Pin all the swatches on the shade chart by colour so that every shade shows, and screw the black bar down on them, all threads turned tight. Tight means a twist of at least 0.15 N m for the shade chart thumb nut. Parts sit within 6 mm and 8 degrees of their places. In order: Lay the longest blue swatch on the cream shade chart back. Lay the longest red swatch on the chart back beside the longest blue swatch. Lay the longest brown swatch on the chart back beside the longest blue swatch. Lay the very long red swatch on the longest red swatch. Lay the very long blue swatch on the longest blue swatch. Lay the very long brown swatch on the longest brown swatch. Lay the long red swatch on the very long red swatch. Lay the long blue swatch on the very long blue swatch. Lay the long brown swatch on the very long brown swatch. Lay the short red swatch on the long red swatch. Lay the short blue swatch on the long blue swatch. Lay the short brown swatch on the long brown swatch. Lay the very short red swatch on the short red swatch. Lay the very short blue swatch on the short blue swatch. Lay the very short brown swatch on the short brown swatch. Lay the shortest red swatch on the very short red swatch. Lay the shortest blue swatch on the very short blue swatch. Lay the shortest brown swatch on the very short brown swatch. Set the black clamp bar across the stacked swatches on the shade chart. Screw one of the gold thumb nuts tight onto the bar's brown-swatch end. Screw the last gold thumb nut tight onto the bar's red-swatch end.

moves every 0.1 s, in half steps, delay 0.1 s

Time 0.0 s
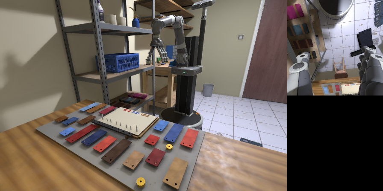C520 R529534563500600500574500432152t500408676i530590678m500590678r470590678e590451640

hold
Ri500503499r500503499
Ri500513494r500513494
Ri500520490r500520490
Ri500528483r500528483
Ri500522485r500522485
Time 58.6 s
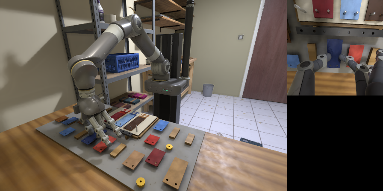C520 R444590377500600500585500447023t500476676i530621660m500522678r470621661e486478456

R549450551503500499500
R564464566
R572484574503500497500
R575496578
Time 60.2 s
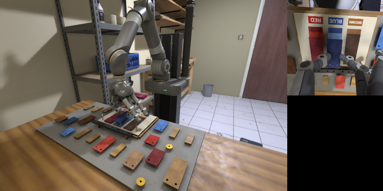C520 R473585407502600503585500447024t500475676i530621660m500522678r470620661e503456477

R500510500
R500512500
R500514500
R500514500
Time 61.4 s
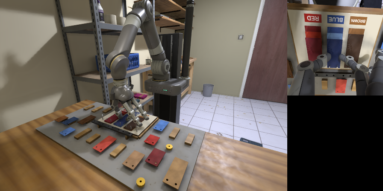C520 R473590407502600503585500447024t500475676i530621660m500522678r470620661e502458475

R500490500t500495500m500506500
R501478498i500502498
R505466494
R521462468
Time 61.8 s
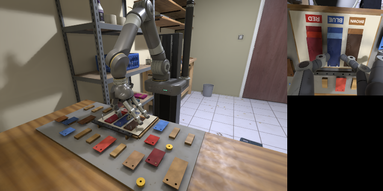C520 R473587407502600503585500447033t500471676i530624658m500527678r470624657e503457476

R541468439i500503497
R553482421500500500500
R557492418
R558498416e515522448
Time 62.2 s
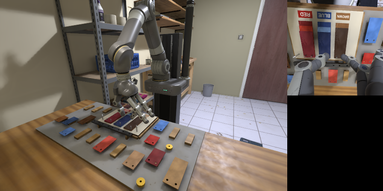C520 R481580395502600503585500447035t500470676i530622659m500528678r470625657e505458472

R558500414497500501500e516524446
R561500414
R558500416
R556500415497500501500
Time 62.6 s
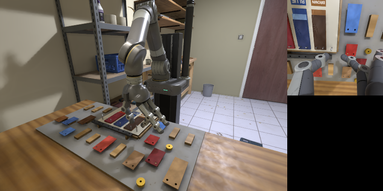C520 R494580377501600503585500447035t500470676i530622659m500528678r470625657e508463460

R558500414
R558500414
R558500414497498501500
R558502416
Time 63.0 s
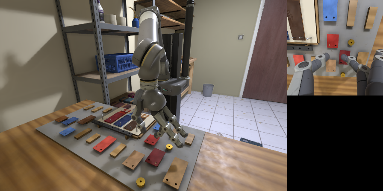C520 R506580358501600502585501447035t500470676i530622659m500528678r470625657e511473447

R558502416497500501500
R555510417
R553520423496500500500
R539532443
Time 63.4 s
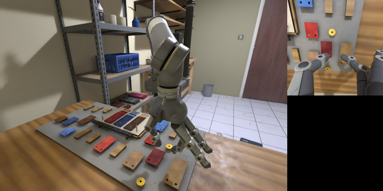C520 R519581339500600502585501447035t500470676i530622659m500528678r470625657e518486434

R523540464
R510536483
R502526495
R497512501
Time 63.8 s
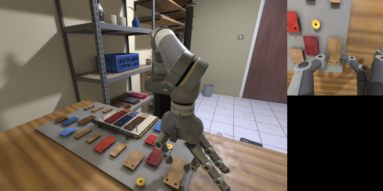C520 R525589330500600501585500447035t500470676i530622659m500528678r470625657e522498426

R497504501
hold
hold
R500504500
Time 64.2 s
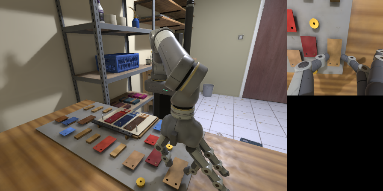C520 R525591330500600500585500447035t500470676i530622659m500528678r470625657e522498426

R500510500t500504500i500502498m500495500
R500512500t500505500
R498508499t500505500m500495500
R497504501t500505500i500503497m500495500
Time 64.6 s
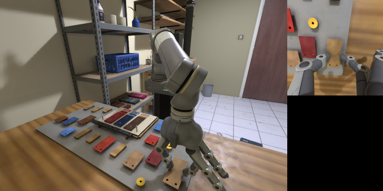C520 R525593330500600500585500447027t500473676i530621660m500524678r470625657e522498426

R499502502t500505500m500495500
Rt500505500m500499500
Rt500505500
R500496500t500506499
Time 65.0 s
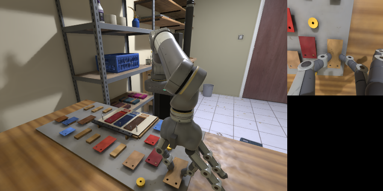C520 R525593330500600500585500447022t500477676i530621660m500522679r470625657e522498426

R500490500t500506499
R499476502t500501499i500503497m500496498r500498501
R496460509i500502498r500497502
R481450533r500497503
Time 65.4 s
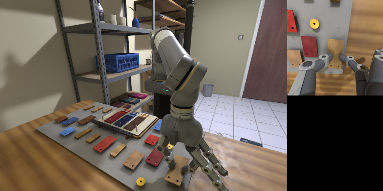C520 R525589331500600500585500447020t500480676i530620661m500523678r470623658e522497426

R465452563503500499500r500498502
R452464582
R448484591
R447496597503500499500
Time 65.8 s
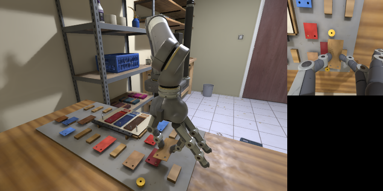C520 R517581345500600500585500447021t500478676i530619662m500522678r470621660e517483436

R447498597
R446498594503500499500
R446500594
R446500596504500500500
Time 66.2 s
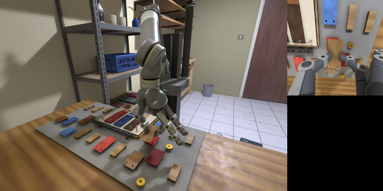C520 R505580366501600501585500447021t500478676i530619662m500522678r470621660e512469452

R446500596505500498500
R447500592
R449502589
R456506579
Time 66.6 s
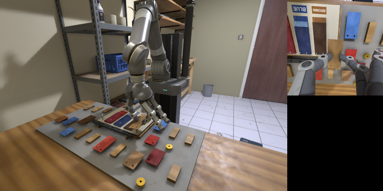C520 R493580387502600502585500447021t500478676i530619662m500522678r470621660e509460466

R465512563503500499500
R479518537
R491520516
R498512505
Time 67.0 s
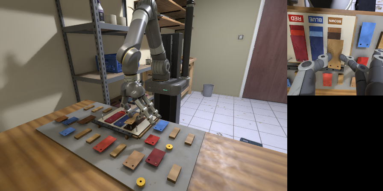C520 R487583398502600503585500447021t500478676i530619662m500522678r470621660e508456473

R499504502
hold
hold
R497508501501500503500
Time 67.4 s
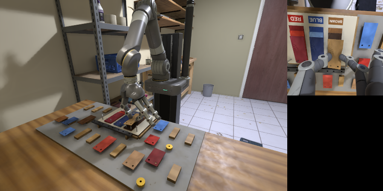C520 R487585398502600503585500447021t500478676i530619662m500522678r470621660e507457473

R497514503503500503500
R499514502
R500510500
R500508500
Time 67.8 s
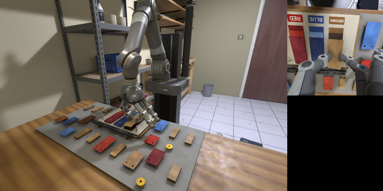C520 R486587399501600505585502447021t500478676i530619662m500522678r470621660e507457471

R500510500
R500510500
R500510500
hold
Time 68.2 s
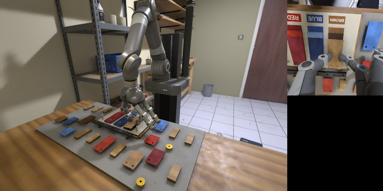C520 R486589399501600505585502447021t500478676i530619662m500522678r470621660e506458470

hold
hold
Ri500504496m500497500
R500498500t500499500i500505496m500499500
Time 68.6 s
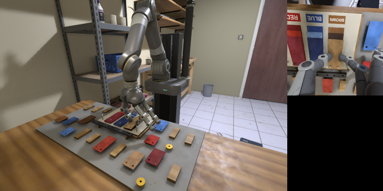C520 R486590399501600505585502447021t500478676i530619662m500522678r470621660e506458470

R500494500t500495500m500503500r500503498
R500490500t500492500m500505500r500504497
R495480496t500493500i500504496m500505500
R489468486
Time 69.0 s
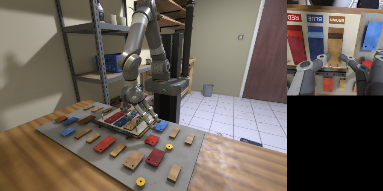C520 R486588399501600504585502447029t500473676i530622659m500526678r470624657e507458470

R467472461i500503497
R444482435497500501500i500503497
R431494420
R430498418496500500500
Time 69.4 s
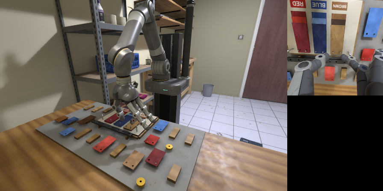C520 R477583388500600504585502448035t500470676i530621660m500528678r470624657e504460467

R432504417i500503497
R433510421495500502500
R444522435
R460528453i500503497
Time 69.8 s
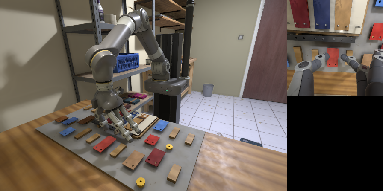C520 R463584370500600501585500447035t500470676i530620661m500528678r470624657e495472455

R478530475
R495526491497500501500i500503497
R502516501i500506495
hold
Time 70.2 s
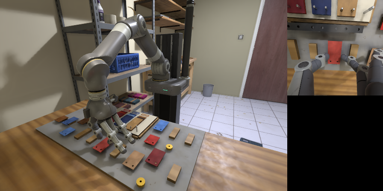C520 R459590366500600501585500447035t500470676i530618663m500528678r470624657e491480449

Ri500505496
R500498500i500503497
R500500500
R500506500
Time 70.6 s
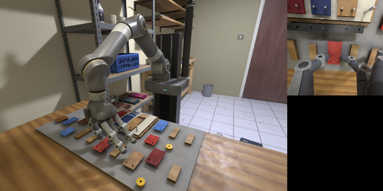C520 R459590366500600500585500447035t500470676i530623658m500528678r470624657e491480449

R500510500t500505500m500495500
R500512500t500506500m500494500
R500508500
R500504500t500506500m500494500
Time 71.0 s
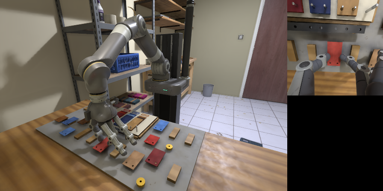C520 R459593366500600500585500447027t500474676i530625657m500524678r470624657e491481449

Rt500506500m500494500
Rt500506500m500499500
Rt500501499i500499501m500498498
R500496500i500497502r500499501
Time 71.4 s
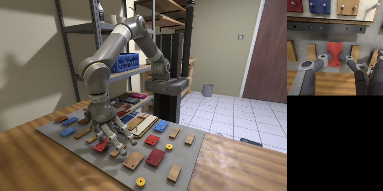C520 R459593366500600500585500447021t500478677i530625657m500522679r470624657e491481449

R500490500i500497503m500497499r500498501
R499478502i500497502
R500464509
R500454533i500498501r500499501
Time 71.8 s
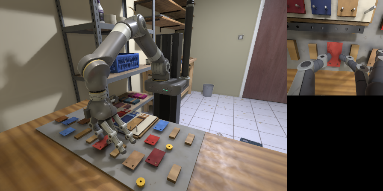C520 R459589366500600500585500448023t500476676i530621660m500522679r470622659e491480449

R500452559501500498500
R498464582503500499500
R498480596
R499492600503502497500
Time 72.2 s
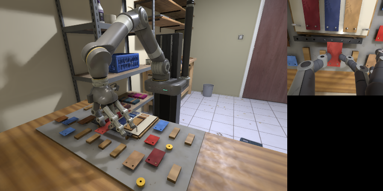C520 R458581380500600501585500448022t500476676i530620660m500522679r470621660e494470459

R498498602
R497504599503500497500
R499504594
R499508581503500497500
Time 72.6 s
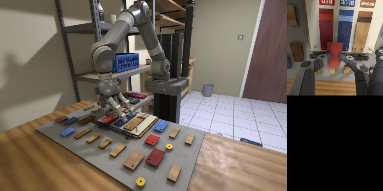C520 R458581402501600502585500447022t500476676i530620660m500522679r470621660e497460473

R498512563
R500518535
R500518515
R500512504502500501500
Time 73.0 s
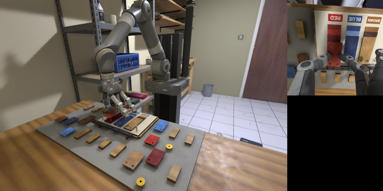C520 R458584414502600502585499447022t500476676i530620660m500522679r470621660e499456480

R500504500502500501500
hold
hold
R497504501
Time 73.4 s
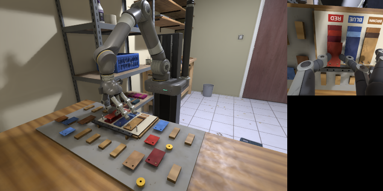C520 R458585414502600503585500447022t500476676i530620660m500522679r470621660e498457479

R499510502
R499512502
R500510500
R500508500
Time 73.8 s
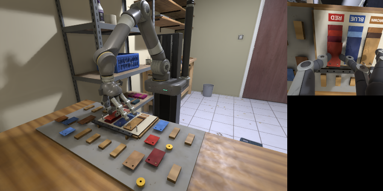C520 R458587414502600503585500447022t500476676i530620660m500522679r470621660e498457479

R500510500
R500510500
R500510500
hold
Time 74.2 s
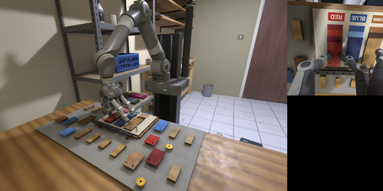C520 R458589414502600503585500447022t500476676i530620660m500522679r470621660e497458478

hold
hold
R500498500t500501500i500501500m500498499
Rt500498500i500502499m500501499r500501499
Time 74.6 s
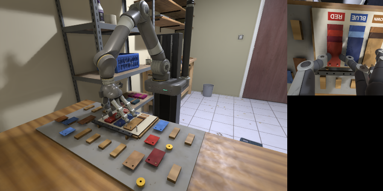C520 R458589414502600503585500447022t500476676i530620660m500522679r470621660e497458478

R500496500t500495500i500503497m500505500r500503497
R502492501t500494500i500503497m500506500r500504497
R505478498
R515468496
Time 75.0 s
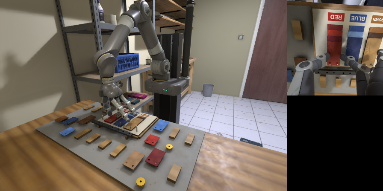C520 R458588414502600503585500447031t500472676i530623658m500526678r470624657e497458478

R548472487
R582482478
R600492473499500502500
R605496473
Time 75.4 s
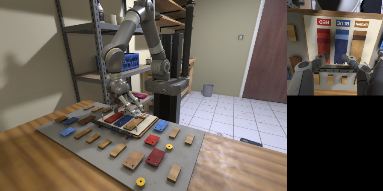C520 R471582410502600503585500447035t500470676i530624657m500528678r470625657e503455480

R605498473497500501500
R605500471
R605500473
R603500472498500499500
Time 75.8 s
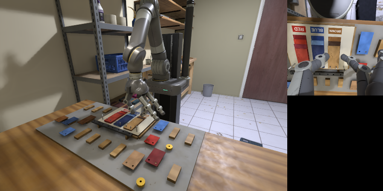C520 R494582404500600502585501447035t500470676i530624657m500528678r470625657e511453479

R603504472
R597510474498500499500
R581522477
R558532484498498499500
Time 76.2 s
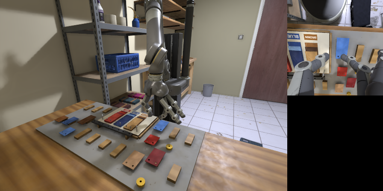C520 R516584398500600501585501447035t500470676i530624657m500528678r470625657e517453476

R529534493
R507526499498500499500
R499514502
hold
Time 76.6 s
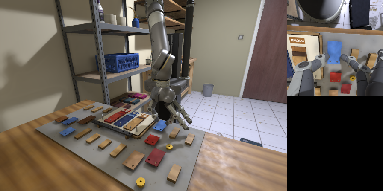C520 R521590397500600500585500447035t500470676i530624657m500528678r470625657e518455471

R500500500
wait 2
R498506499
R500510500t500505500m500495500
R500512500t500506500
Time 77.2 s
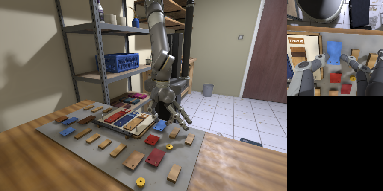C520 R521591397500600500585500447035t500470676i530624657m500528678r470625657e517455470

R500510500m500494500
Rt500506500m500494500
Rt500506500m500494500
Rt500501500m500494500
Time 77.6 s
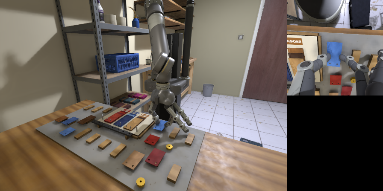C520 R521593397500600500585500447024t500475676i530624657m500523678r470625657e517456469

Rm500493499
R500498500t500502499i500499501m500497498r500499501
R497492501i500498502r500498502
R497476501i500497503
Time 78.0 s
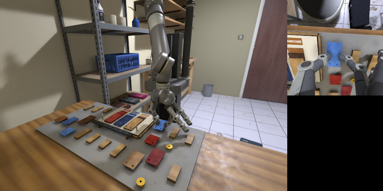C520 R522593397500600500585500447021t500476677i530624657m500520679r470625657e517456469

R493462501
R467452505
R436452511
R412466515503500497500
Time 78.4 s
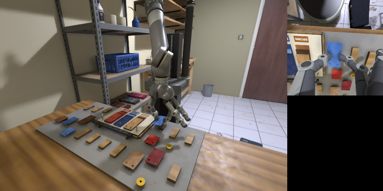C520 R518585397500600500585500447021t500477676i530622660m500521678r470623659e518454474

R402482517i500499501r500499501
R396494517
R398500517501500498500
R400502516
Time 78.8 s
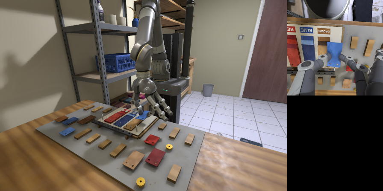C520 R497580401502600501585499447021t500477676i530621660m500521678r470622659e513453478

R403504515503500499500
R418508516503500499500i500501499
R435512512
R460516506500502500500
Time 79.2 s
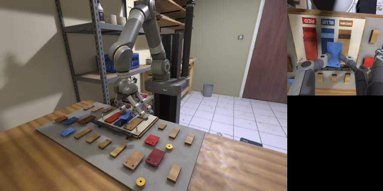C520 R477581404504600502585498448021t500477676i530621661m500521678r470622659e505455478

R484518502i500499501
R497512501
R500504500
Ri500501499
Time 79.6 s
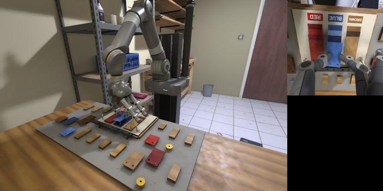C520 R472585405504600502585498447021t500477676i530621660m500521678r470622659e501457476

R500500500
hold
R501506503500498500500i500499500
R501514503
